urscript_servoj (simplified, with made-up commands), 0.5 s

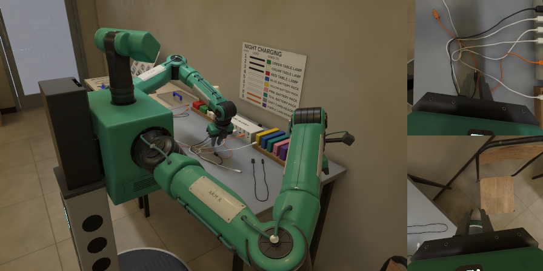R joints 122 90 -101 125 -91 102 -112, 427 -486 216, 21 -14 -97, -57 -82 0, 25. L joints 103 20 -110 111 92 -94 167, 497 98 71, 6 38 -92, 98 -18 -1, 19. Torso joints 536. Base. Camera -223 -883 723, 49 74 -45, 83 -55 1
right: servoj([2.1353, 1.5741, -1.7547, 2.1853, -1.5948, 1.7879, -1.9518])
right: rq_move(197)
left: servoj([1.8024, 0.3562, -1.9124, 1.9290, 1.6106, -1.6407, 2.9141])
left: rq_move(211)
set_torso([0.536])
set_base([0.000, 0.000, 0.0000])

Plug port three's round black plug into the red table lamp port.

right: servoj([2.1352, 1.5743, -1.7548, 2.1848, -1.5947, 1.7874, -1.9526])
left: servoj([1.7902, 0.3510, -1.9178, 1.9225, 1.5936, -1.6300, 2.9132])
set_base([0.000, 0.000, -0.0003])
